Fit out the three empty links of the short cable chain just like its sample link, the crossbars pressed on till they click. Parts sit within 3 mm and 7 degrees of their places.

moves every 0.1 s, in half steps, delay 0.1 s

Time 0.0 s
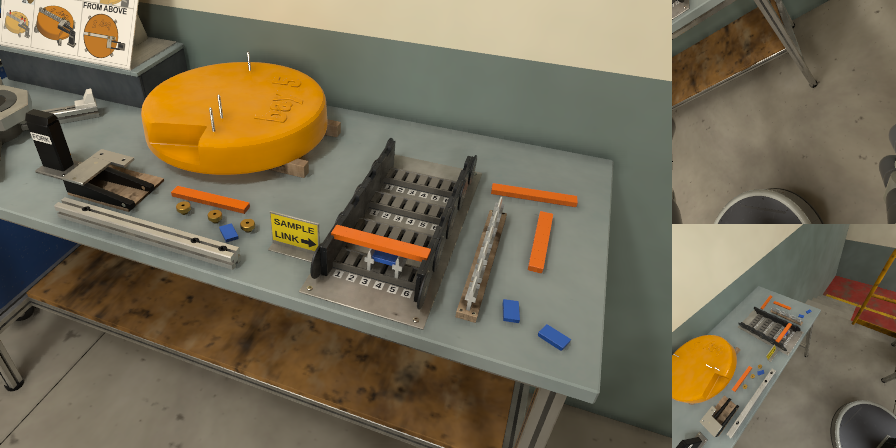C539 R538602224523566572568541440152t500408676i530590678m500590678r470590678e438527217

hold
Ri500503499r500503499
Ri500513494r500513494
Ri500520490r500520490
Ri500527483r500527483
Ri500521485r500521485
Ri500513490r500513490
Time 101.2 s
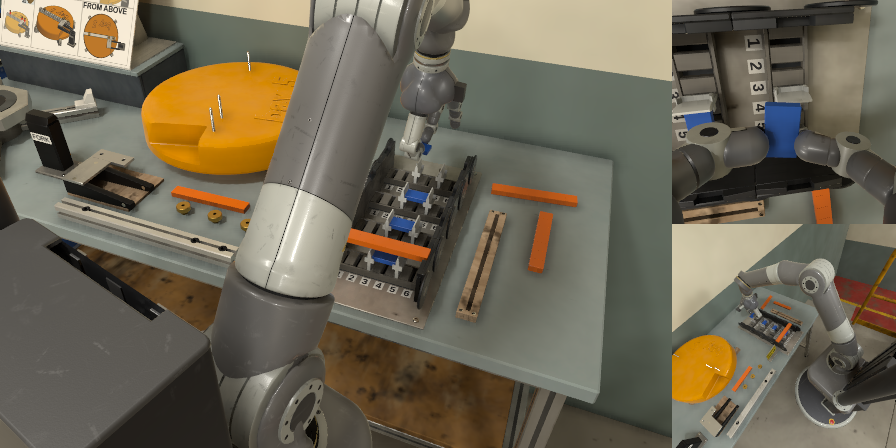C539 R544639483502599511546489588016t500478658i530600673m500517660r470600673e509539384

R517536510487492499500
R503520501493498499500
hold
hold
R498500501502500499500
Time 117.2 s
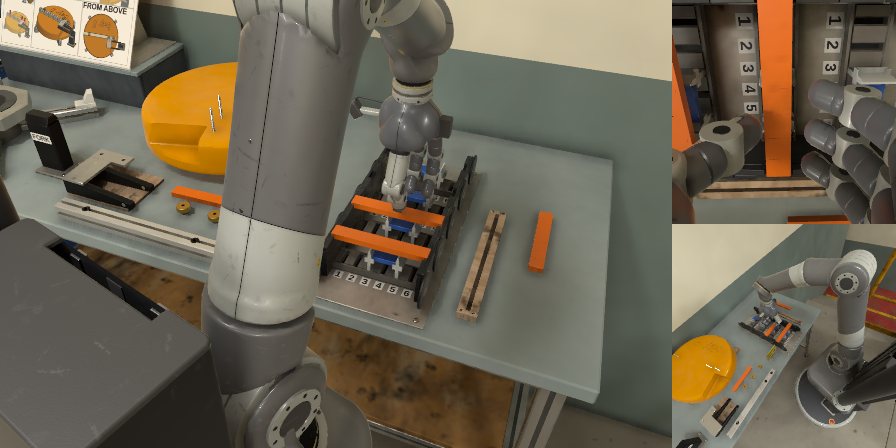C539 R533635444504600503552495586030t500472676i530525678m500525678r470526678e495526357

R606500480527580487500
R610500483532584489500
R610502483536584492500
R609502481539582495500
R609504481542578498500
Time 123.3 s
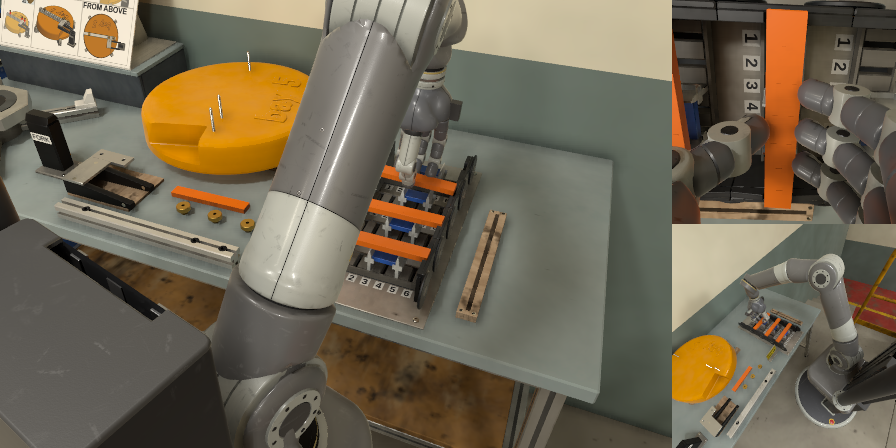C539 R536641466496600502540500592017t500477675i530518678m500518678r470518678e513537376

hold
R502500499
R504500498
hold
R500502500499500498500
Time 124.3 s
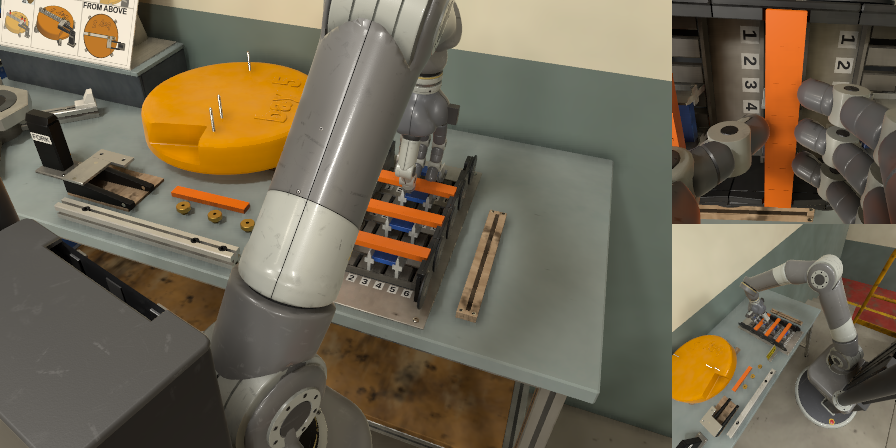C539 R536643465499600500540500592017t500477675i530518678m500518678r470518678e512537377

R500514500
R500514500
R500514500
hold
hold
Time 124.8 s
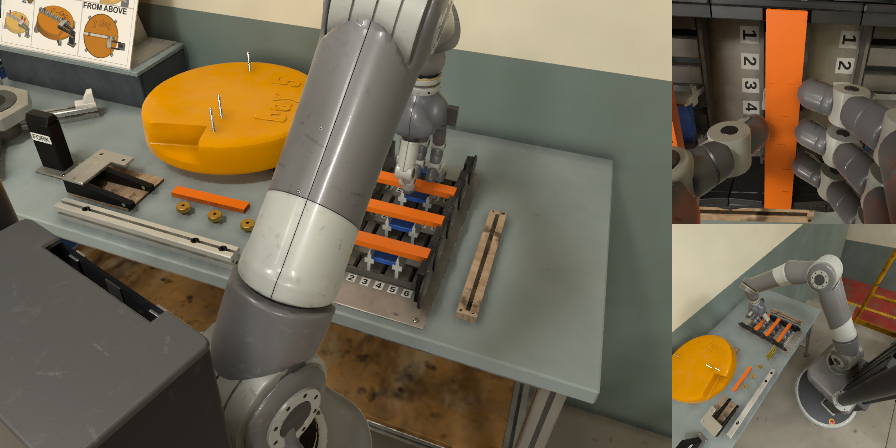C539 R536644465500600500540500592017t500477675i530518678m500518678r470518678e512537377

R500508500
R500500500
R500498500
R500496500
hold
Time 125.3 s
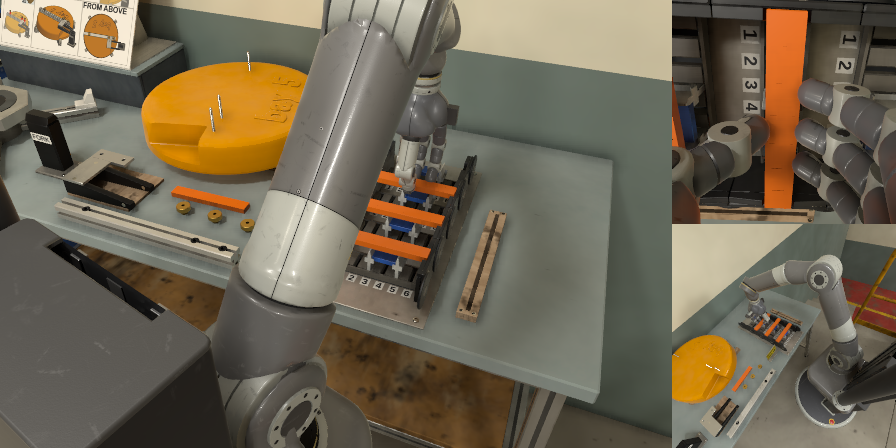C539 R536643465499600500540500592018t500477675i530518678m500518678r470519678e512537377

hold
Rt500512496i500494498m500494498r500494498
R500498500t500501500i500499500m500499500r500499500
Rt500499500i500501500m500501500r500501500
R500500500t500498500i500503500m500503500r500503500
Rt500497499i500504499m500504499r500504499
Rt500495500i500506500m500506500r500506500
Rt500495500i500505500
R500498500t500499500i500503500m500502500r500502500
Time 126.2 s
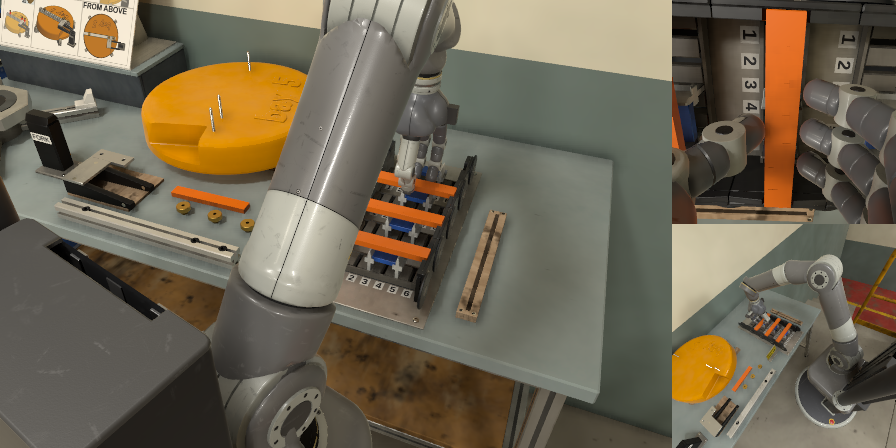C539 R536643465499600500540500592029t500472675i530524678m500524678r470524678e512537377

R500488500i500501500m500501500
R496476500
R480472498502500499500
R457476496507498501500
R424486494514498503500
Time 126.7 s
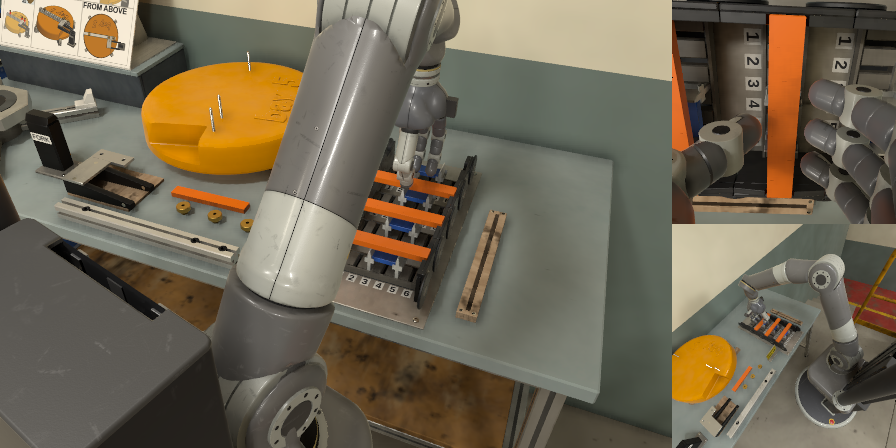C539 R533638465500600502540499592031t500472676i530526678m500526678r470525678e508534373

R399494492519498503500
R383498490520498502500
R379500489521500504500
R379500489522500506500
R381500489524498505500
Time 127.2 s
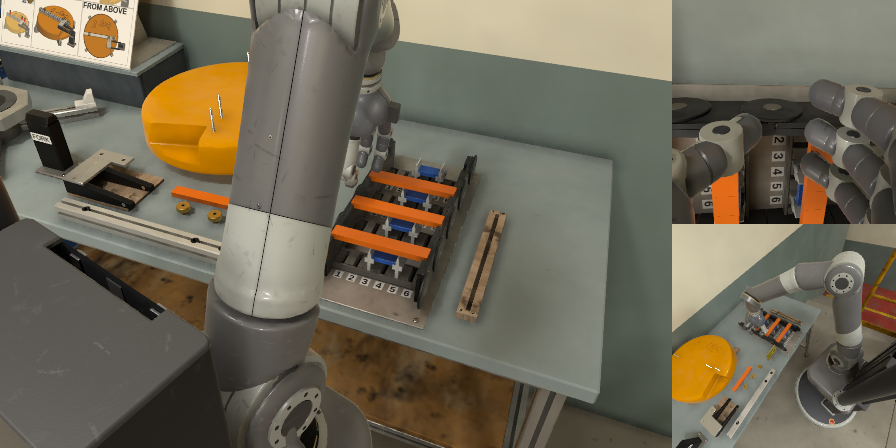C539 R504637463497598520539483591031t500472675i530526678m500526678r470525678e493526360

R381500489523498503500
R380500491521498504500
R380500491521498504500
R386504491521498504500
R406518491519498503500
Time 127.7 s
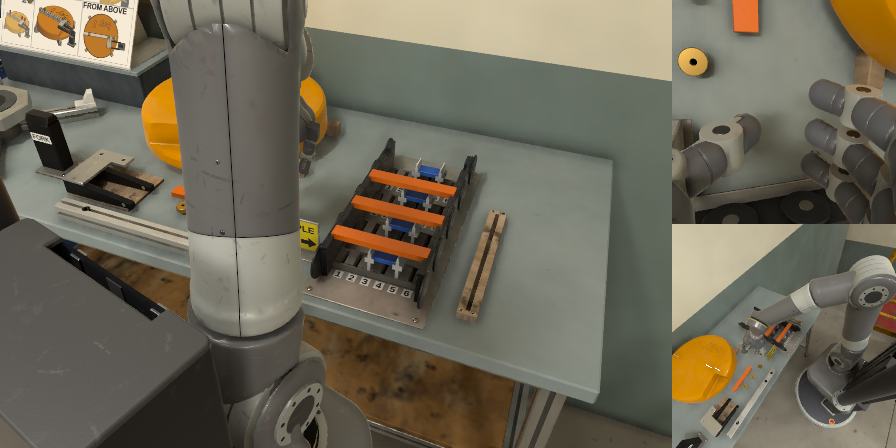C539 R471637461494592540538465586031t500472675i530526678m500526678r470525678e479523348

R430534494514498503500
R461538499508498503500
R483532501
R496516502501500502500
hold
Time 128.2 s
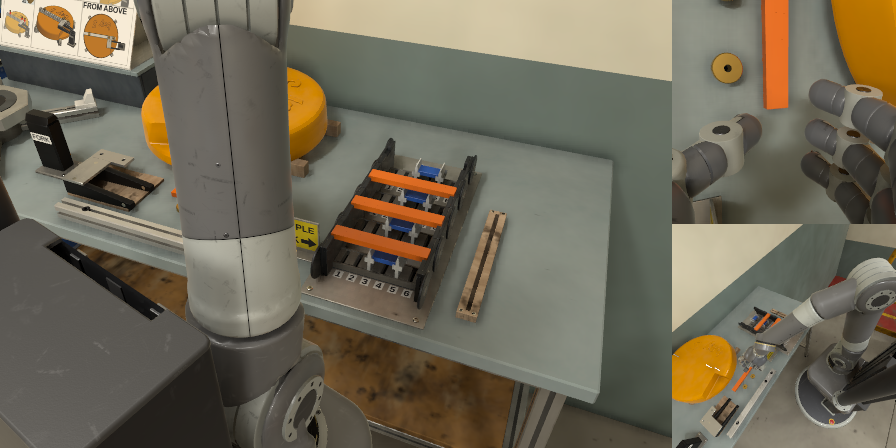C539 R457644460492588547538459583031t500472675i530526678m500526678r470525678e480523351

hold
R500504504493500499500
R498508512484500498500
R497518523471500497500
R495530530458498493500
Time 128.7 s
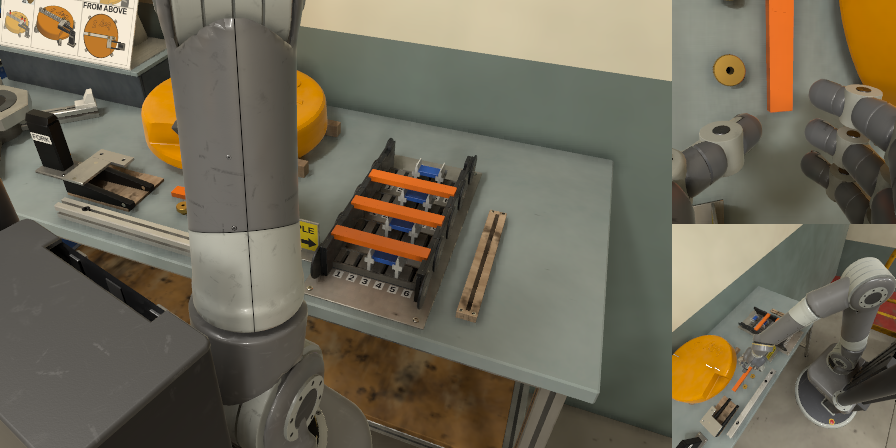C539 R457646462493591540538466586031t500472675i530526678m500526678r470525678e484525360

R497540534458500493500
R496548528465500495500
R497540514477500497500
R499524507490500497500
R500508500t500504500i500495500m500495500r500496500
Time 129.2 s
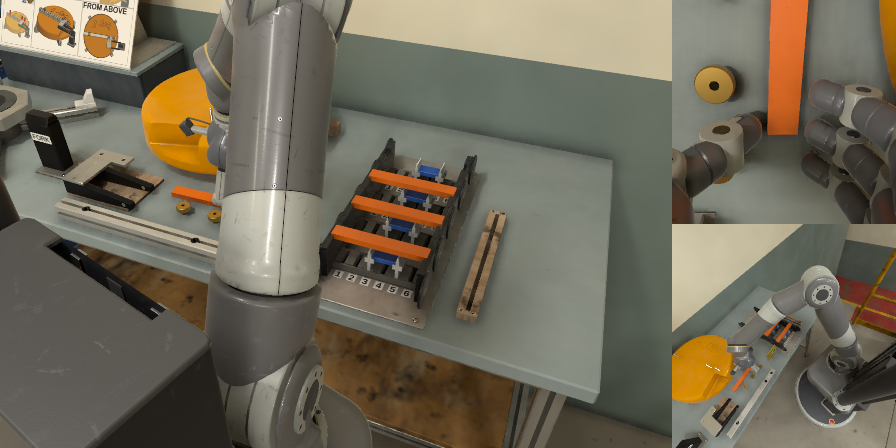C539 R456657468496599511536491593031t500472675i530526678m500526678r470525678e490535383

R499504498
Rt500504500i500495500m500495500r500496500
Rt500504500r500497500
Rt500502500r500499500
Rt500505499i500497499m500497499r500498499
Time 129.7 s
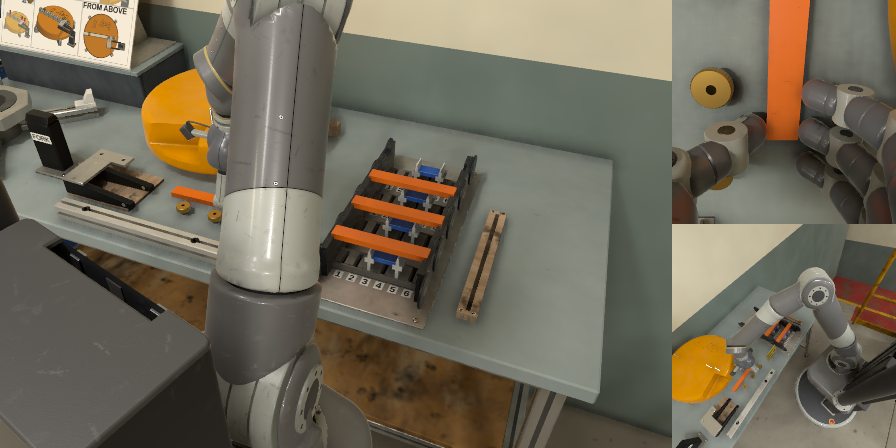C539 R456658467497599510536492593021t500476675i530520678m500521678r470520678e490535384

Rt500508498i500496499m500495499r500496499
hold
Rt500503499i500498499m500497499r500499500
R504502500m500496499
R509500501500498500500
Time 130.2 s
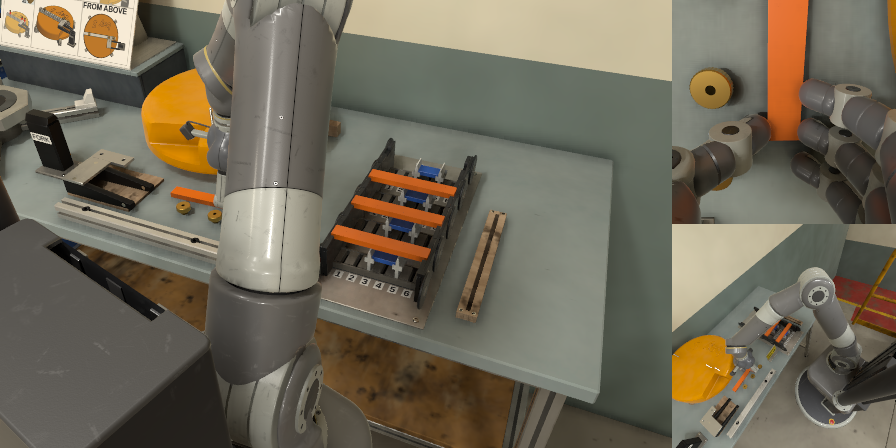C539 R456658468497599510536492593019t500478675i530519677m500520678r470517677e490535384

R524498496500496500500i500498500
R543498493500494500500
R556498490500492500500
R565500490500492500500
R567500490500494500500
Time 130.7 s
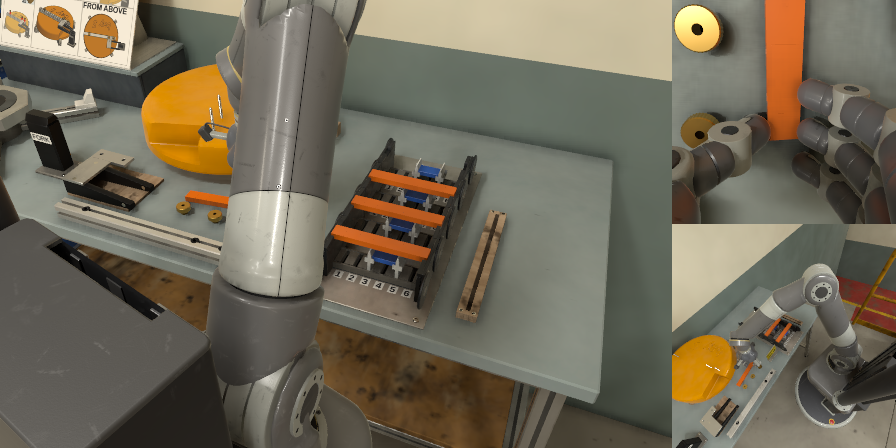C539 R468658466496599510531492595019t500478675i530518678m500520678r470517677e495534380

R567500490500494500500
R565502490500494500500
R562502492
R549500493499498498500m500496499
R530502494
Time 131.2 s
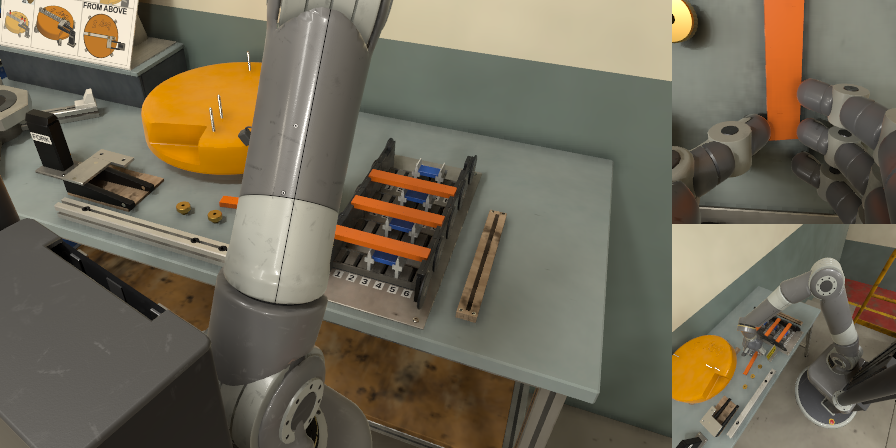C539 R485658463496599510527492596019t500478675i530518678m500520678r470518677e500533376

R512504497t500502500m500498499
R504502500500500500500t500501500i500500501m500501500
Rt500498500i500502500m500502500r500502500
Rt500497500i500503500m500503500r500503500
Rt500496500i500505500m500504500r500505500
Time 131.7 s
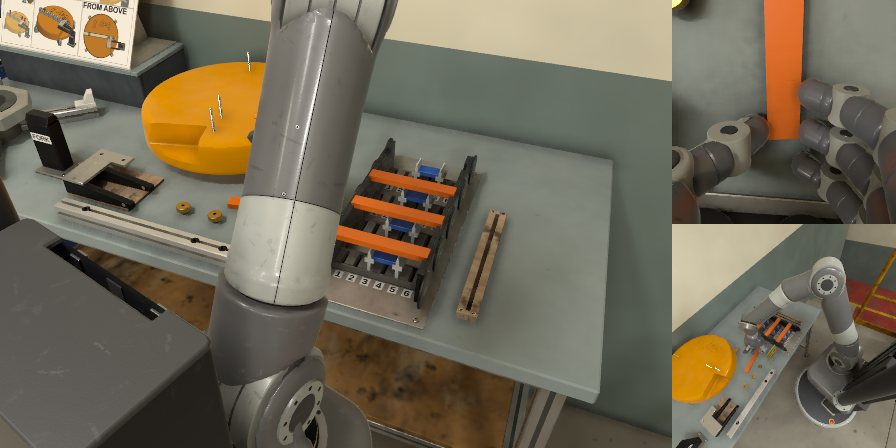C539 R487658463496599510526491596022t500477675i530519678m500522678r470519677e500533376

Rt500495500i500505500m500504500
Rt500495500r500503500
Rt500495500
hold
hold
R497496499497498499500
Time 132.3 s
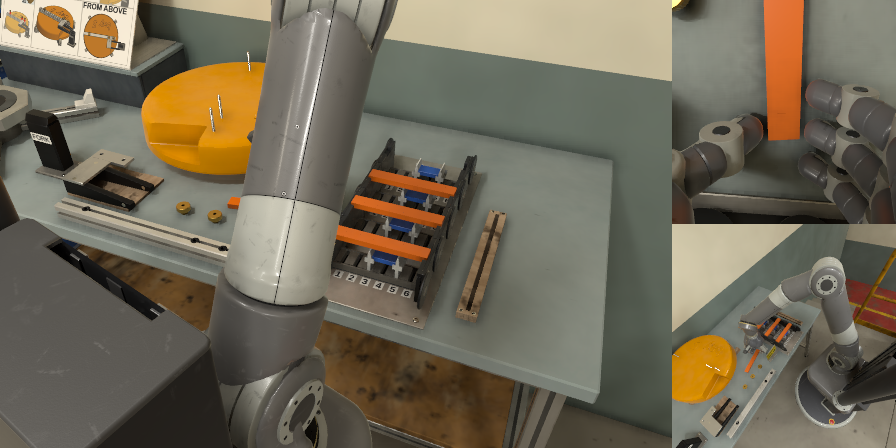C539 R487658463496599510526492596030t500472675i530524678m500525678r470523677e500533376

R492486501492498497500t500498501
R473478509490498496500t500501501i500502500m500501500r500502500
R446476516490496496500r500502501
R430484518490496496500i500502500r500502501
R425492518495496498500r500502501
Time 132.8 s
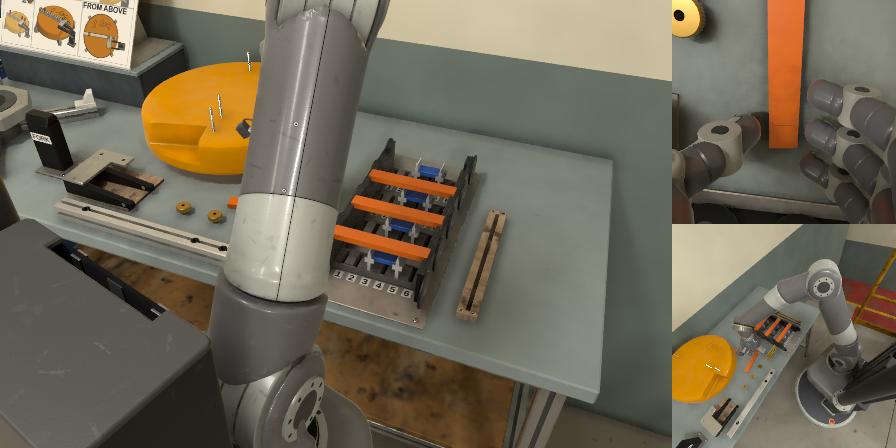C539 R478653465499600502524498597031t500471676i530525678m500526678r470525678e497535381

R443498513497498499500i500501500r500501500
R474498504
Rt500499500
hold
R500500500
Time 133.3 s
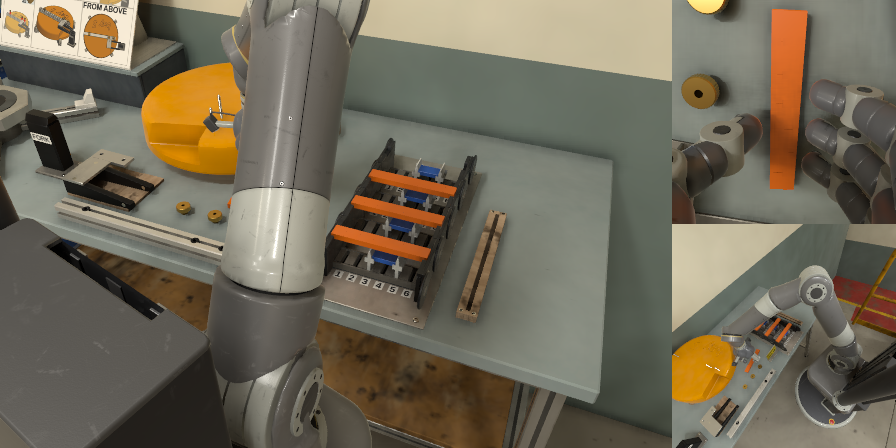C539 R469653467500600500523500597031t500472676i530526678m500526678r470526678e494536385

R499506503500498500500
R497518503
R497524503501498502500
R500524500
R502518499t500505500i500495500m500495500r500495500
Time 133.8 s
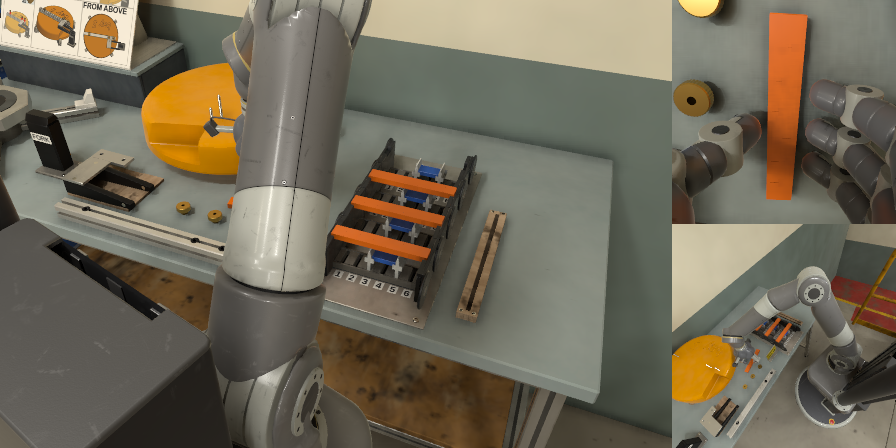C539 R468657468499600500521500598032t500471676i530526678m500526678r470526678e495538387

R500512500
Rm500495500r500495500
Rt500505500i500495500m500495500r500495500
Rm500495500r500495500
Rt500500501i500495500m500495500r500495500
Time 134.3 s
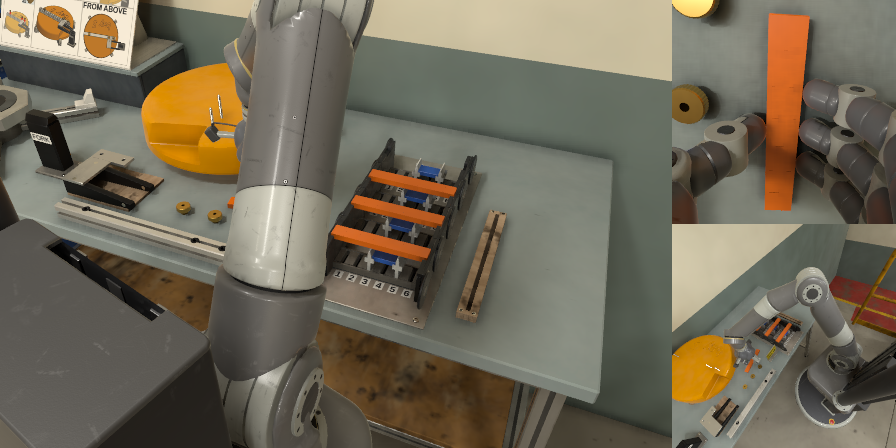C539 R468658468499600500521500598022t500475676i530520678m500520678r470520678e495538388

R502506499t500503499i500499499m500499499r500499499
Rt500509497i500497499m500497499r500497499
Rt500514495i500495498m500494498r500495498
R502500499t500515495i500493498m500493498r500493498
R502490499502500499500
R509464501510500498500t500514495i500492497m500492497
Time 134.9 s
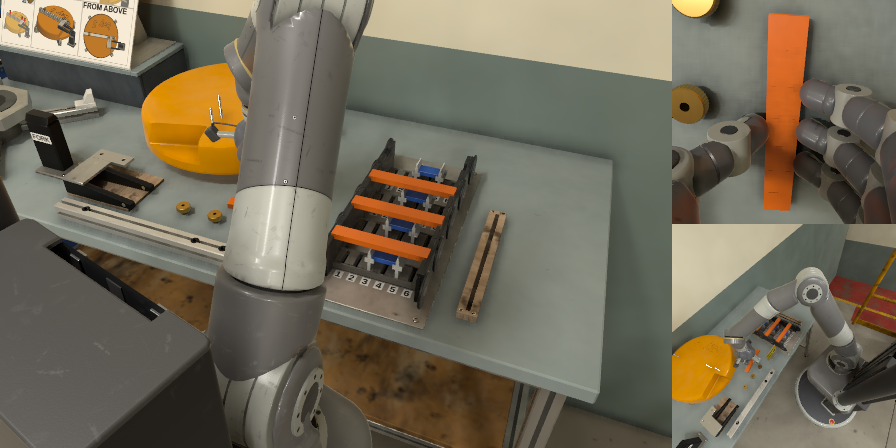C539 R468658468499600500521500598019t500477676i530519678m500519678r470519678e495538387

R522430502524502495500r500492497
R548410506534504493500
R581410512538506493500
R603434520537506496500
R614464524533508497500
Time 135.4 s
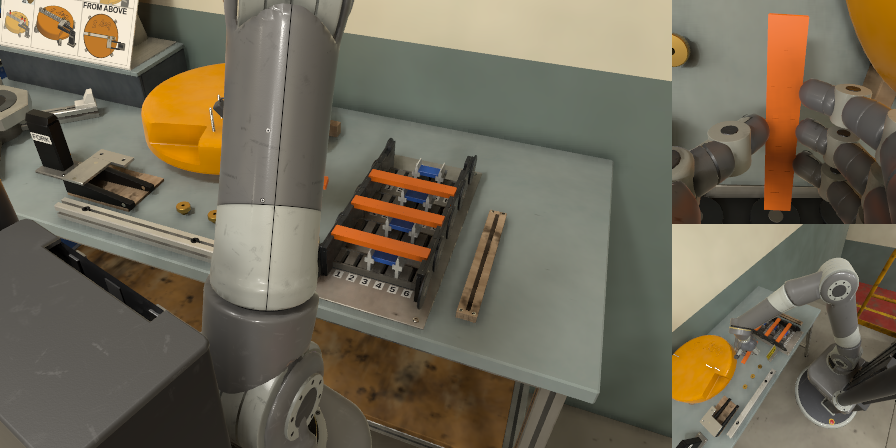C539 R479640470504597523523476594018t500477676i530519678m500519678r470519678e490528367

R615486526525508498500
R615496528517508499500
R617500527505508502500
R618500529491508504500
R616500530479508507500
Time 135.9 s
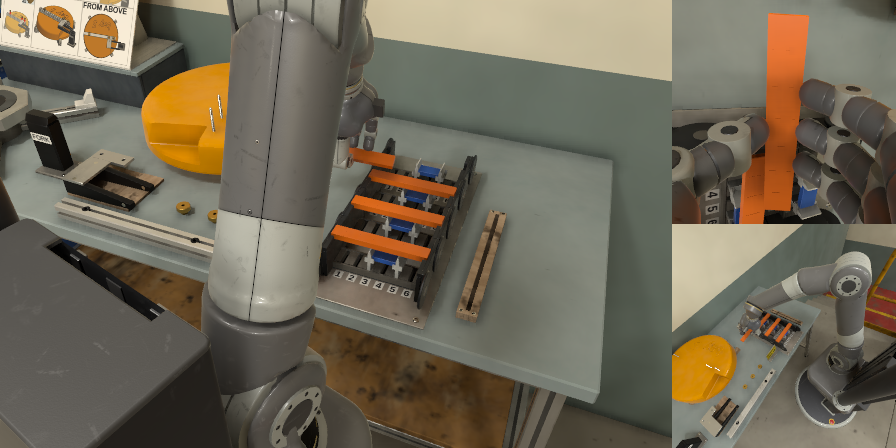C539 R514635478507591540530460586018t500477676i530519678m500519678r470519678e499529365

R610500530473506507500
R600500528468506507500e576558579
R582502527466506507500
R567506522466506507500
R538514514472504505500
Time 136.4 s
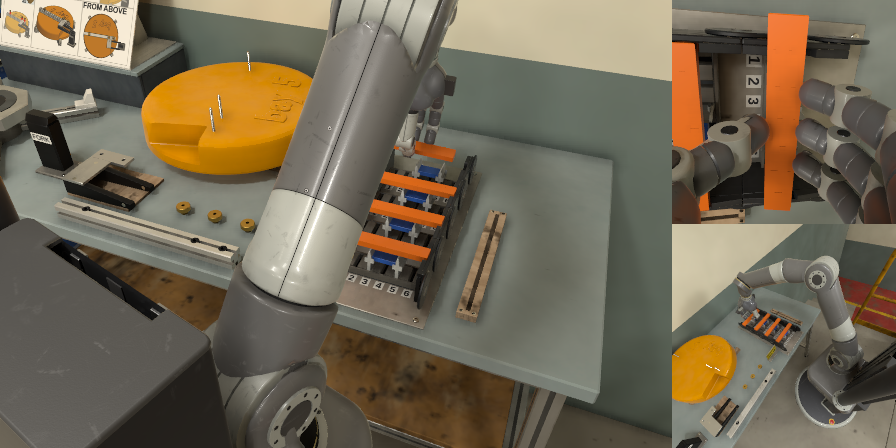C539 R541636485501599513538488592018t500477676i530519678m500519678r470519678e517545386

R516518507479500502500
R503512501
R498504501497500499500
hold
hold
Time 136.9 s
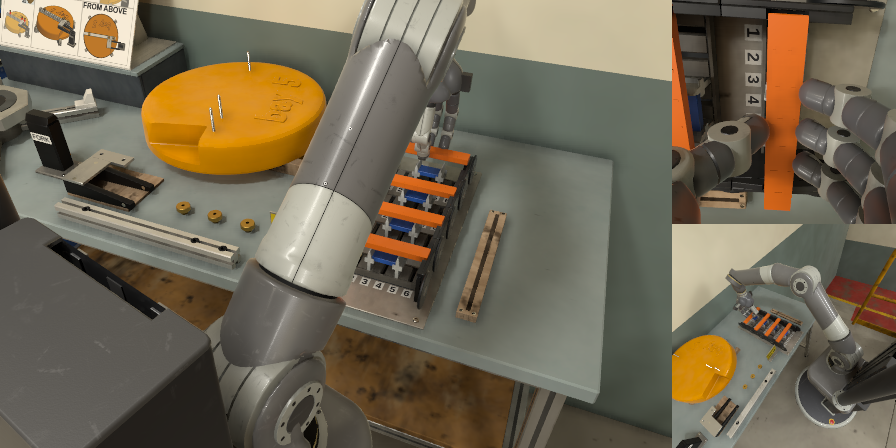C539 R545639486499600500539501592018t500477676i530519678m500519678r470519678e519551393

R498504501503500503500t500517493i500492497m500491497r500491497
R496508502504500505500t500522491i500489496m500488496r500488496
R498510501502500506500t500523490i500488496
R500510500
R502510499501500502500
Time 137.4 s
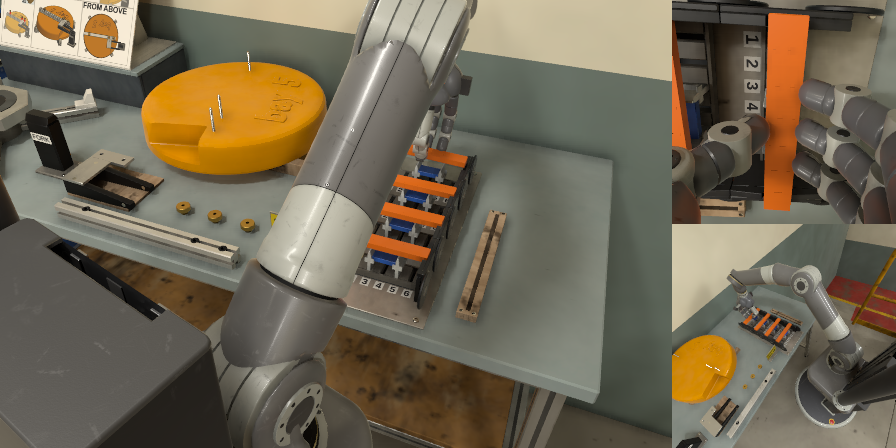C539 R544640487496600502539500592018t500477675i530519678m500518678r470518678e520551393

R499510498
R500506500
R502502499
R504500498
R506500498
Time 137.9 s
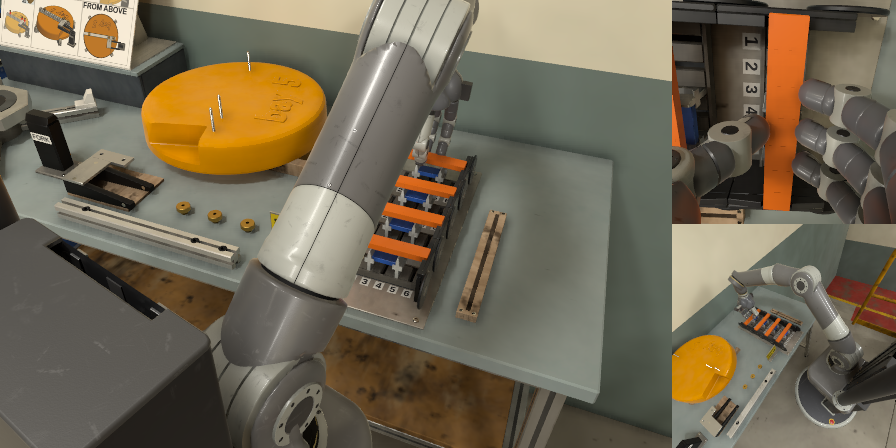C539 R544642487496600502539500592017t500477675i530519678m500518678r470518678e521552393

R502502499499500498500
R500504500498500496500
R498504501498500494500
R498506501498500494500
R498508501498500496500
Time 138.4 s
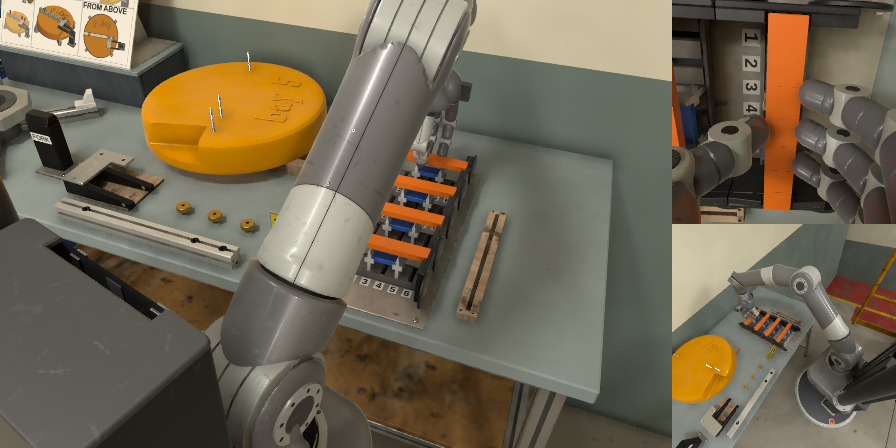C539 R545643486499600501539500592017t500477675i530518678m500518678r470518678e520552394

R500510500
R500514500
R501516502
R501516502
hold
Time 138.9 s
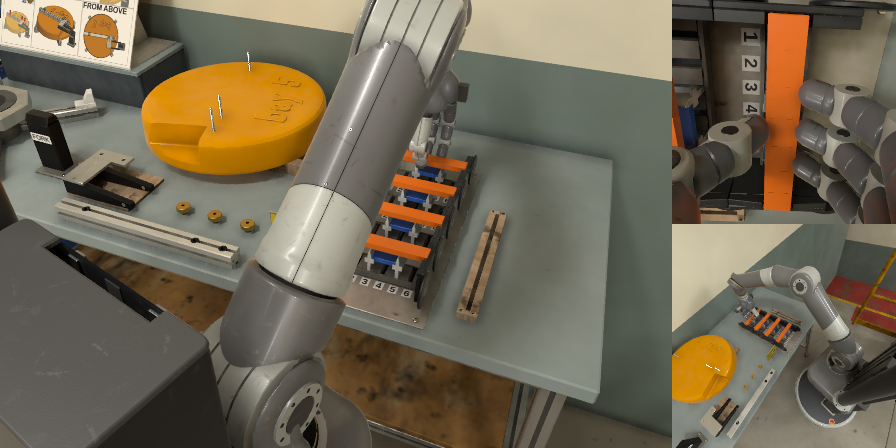C539 R545644486500600500539500592017t500477675i530518678m500518678r470518678e519552394

hold
R501508502
R501502502
R501498502
R500496500
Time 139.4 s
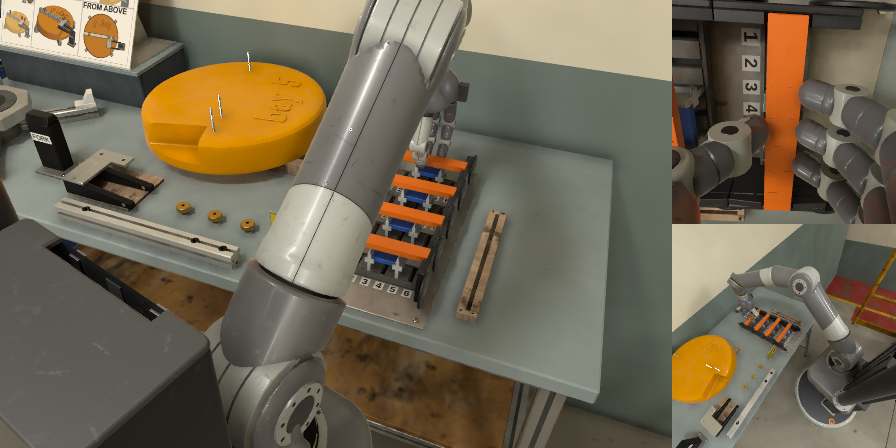C539 R545643486499600500539500592017t500478675i530519678m500518678r470518678e519552394

hold
R501496502
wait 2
R500498500t500512496i500494498m500494498r500494498
Rt500501500i500499500m500499500r500499500
R501500502t500499500i500501500m500501500r500501500
Rt500498500i500503500m500503500r500503500
R500500500t500497500i500504500m500504500r500504500
Rt500495500i500507500m500507500r500507500
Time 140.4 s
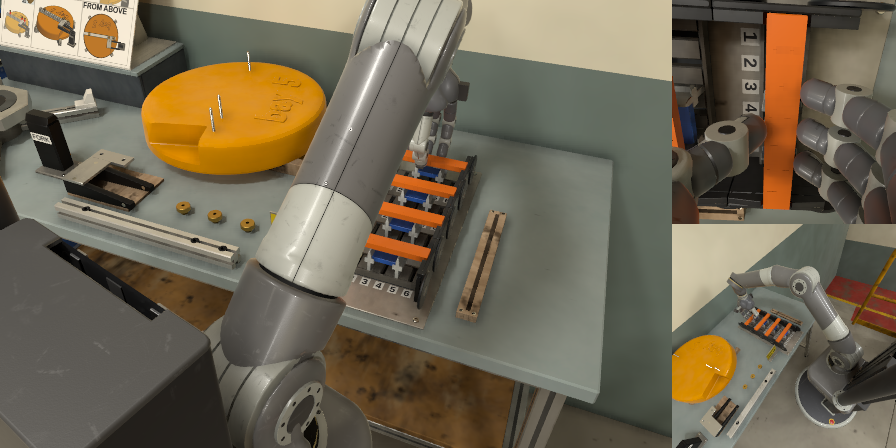C539 R545643487500600500539500592023t500474676i530521678m500521678r470521678e519552394

Rt500494500r500506500
Rt500497500
hold
R500492500t500501500
R500480500t500497500i500504500m500505500r500504500
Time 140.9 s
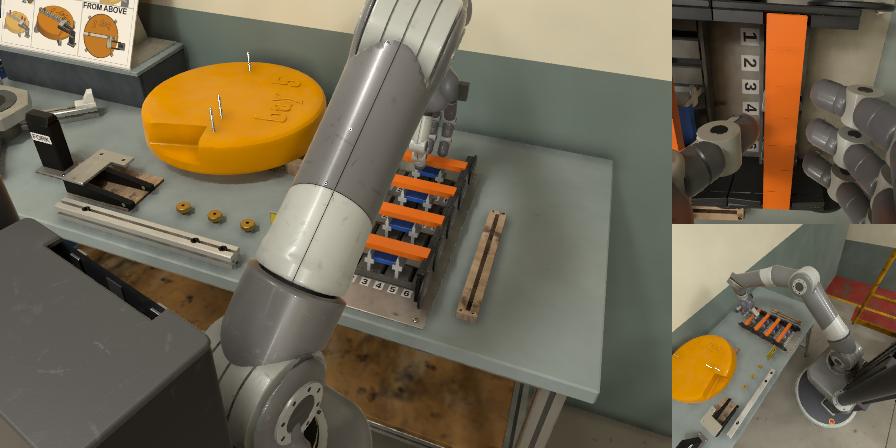C539 R545643487500600500539500592034t500470676i530527678m500527678r470527678e519551394

R499452498t500488500i500513500m500513500r500513500
R498426494502500499500t500480500i500520500m500520500r500520500
R492404482509500496500t500475500i500525500m500525500r500525500
R486398467517500493500t500473500i500526500m500526500r500526500
R479416450522500491500t500475499i500524499m500524499r500524499e463426399
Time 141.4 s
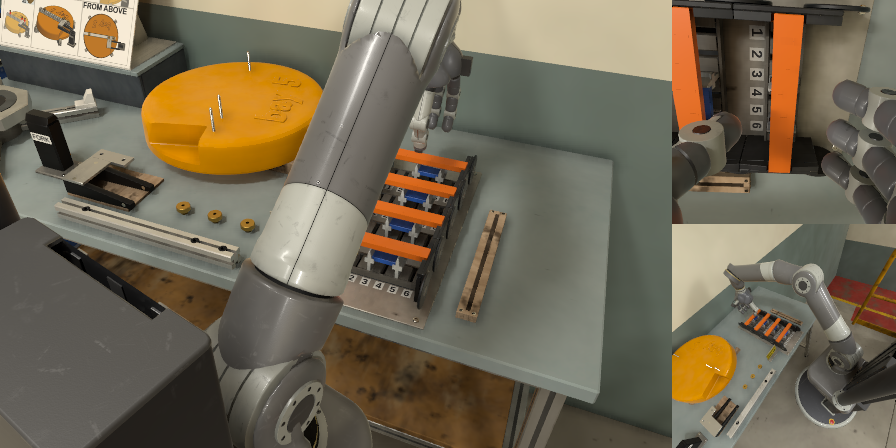C539 R544625484502600505539495592079t500449676i530551679m500551679r470551679e513541384

R475444443525500487500i500516499e452428388
R475460443527500487500
R472468442530500488500i500503500r500503500
R473482440530500488500m500501500
R473494440530500488500t500498500
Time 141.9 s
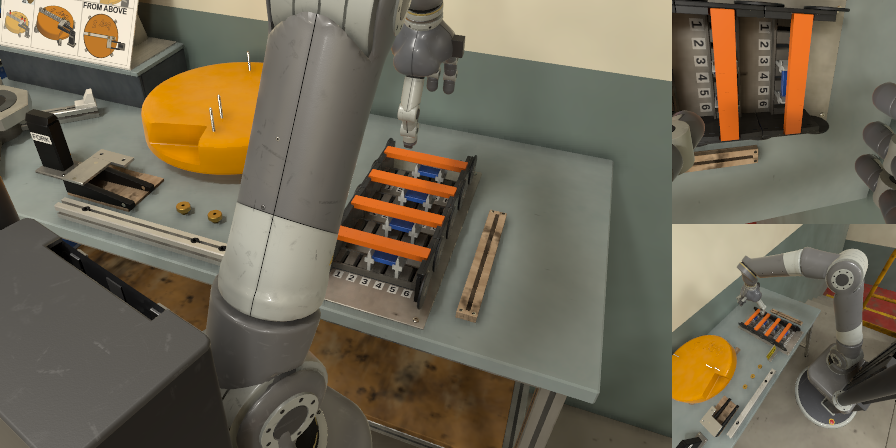C539 R537611469514594531536466587118t500429675i530571678m500570678r470571678e493525354

R479498455522500491500
R490500471513500495500
R497502488
hold
hold
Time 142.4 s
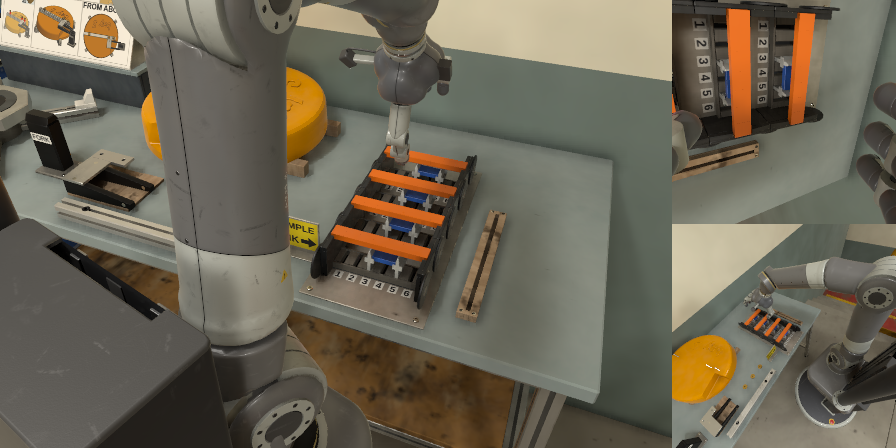C539 R533611461520587545534451581120t500427675i530571678m500571678r470571678e480522344

R500500500500500500500
hold
hold
hold
hold
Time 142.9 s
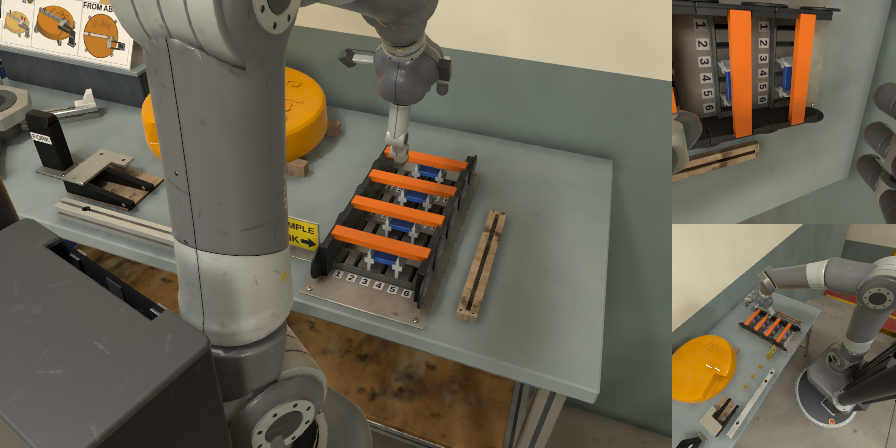C539 R533611461520587545534451581120t500427675i530571678m500571678r470571678e480522344

hold
hold
hold
hold
hold
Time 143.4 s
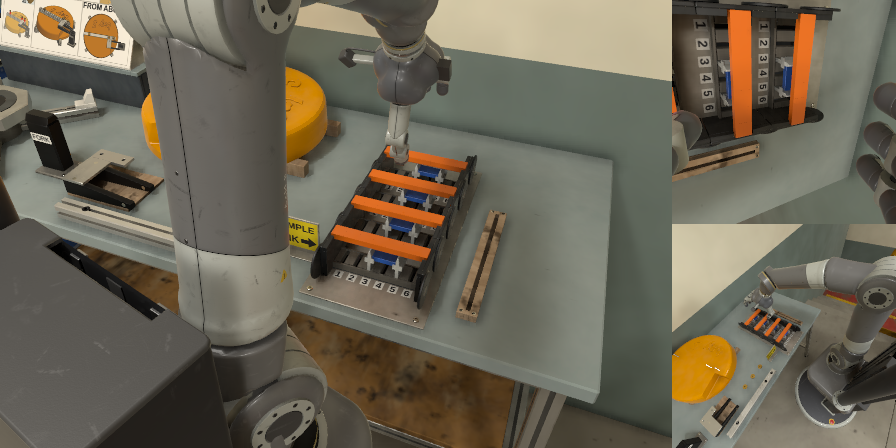C539 R533611461519587545534451581120t500427675i530571678m500571678r470571678e480522344

hold
hold
hold
hold
hold
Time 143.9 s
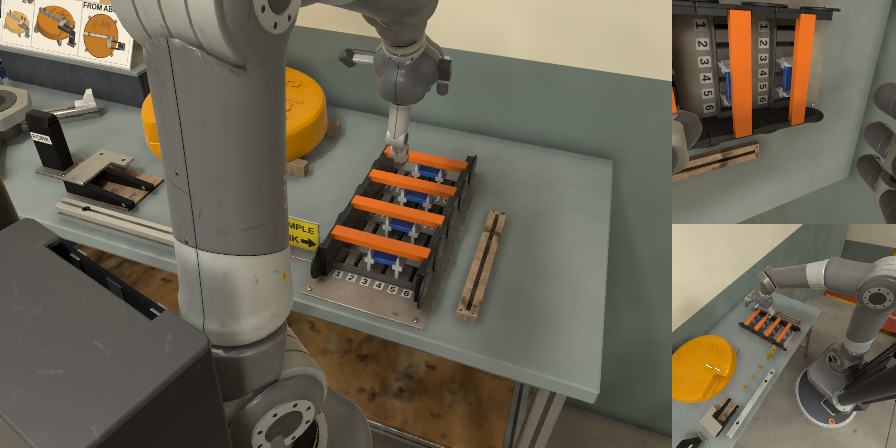C539 R533611461519587545534451581120t500427675i530571678m500571678r470571678e480522344

done
